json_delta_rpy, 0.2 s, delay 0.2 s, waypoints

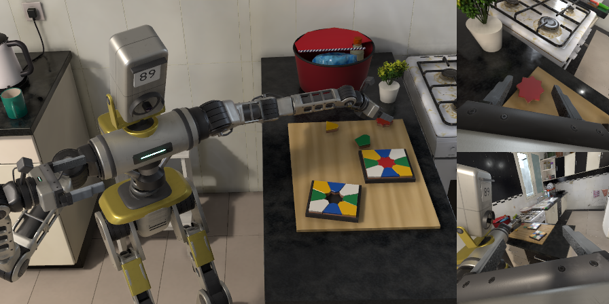R 333 -217 1314, -4 99 -9, 100 5 3, 110. L 30 910 883, 4 79 -61, 100 -5 0, 76. Base. Camera 1400 -375 2131, -72 34 -61, 47 88 -7

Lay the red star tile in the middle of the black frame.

{"right": {"position": {"x": -0.2, "y": 0.4, "z": -0.3}}, "left": {"position": {"x": 0.0, "y": 10.3, "z": -20.4}, "rotation": {"roll": -0.4, "pitch": 0.1, "yaw": -0.1}}, "base": {"forward": -0.4, "left": -0.1, "turn_left": 0.0}}
